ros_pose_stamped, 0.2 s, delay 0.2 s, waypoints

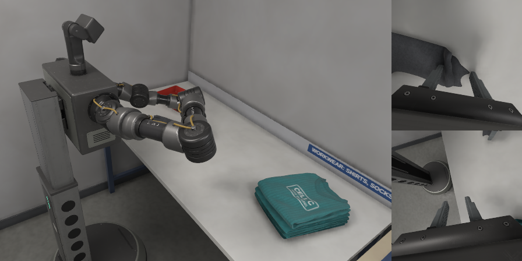R 329 -341 271, 1 34 -94, 100 -4 0, 39. L 588 -36 16, 4 8 -100, -38 -92 -9, 63. Base. Camera -344 -1214 1046, 55 64 -53, 78 -62 6
right_pose: {position: {x: 0.3292, y: -0.3411, z: 0.2713}, orientation: {x: -0.712, y: -0.681, z: -0.124, w: 0.119}}
right_gripper: {position: 0.0391}
left_pose: {position: {x: 0.5881, y: -0.0361, z: 0.0164}, orientation: {x: -0.980, y: 0.195, z: -0.011, w: 0.044}}
left_gripper: {position: 0.0633}
base: {forward: 0.0000, left: 0.0000, turn_left: 0.000}

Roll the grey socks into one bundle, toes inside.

right_pose: {position: {x: 0.3300, y: -0.3400, z: 0.2716}, orientation: {x: -0.712, y: -0.681, z: -0.124, w: 0.119}}
left_pose: {position: {x: 0.5906, y: -0.0297, z: 0.0142}, orientation: {x: -0.979, y: 0.195, z: -0.010, w: 0.057}}
left_gripper: {position: 0.0413}
base: {forward: 0.0000, left: 0.0000, turn_left: 0.001}
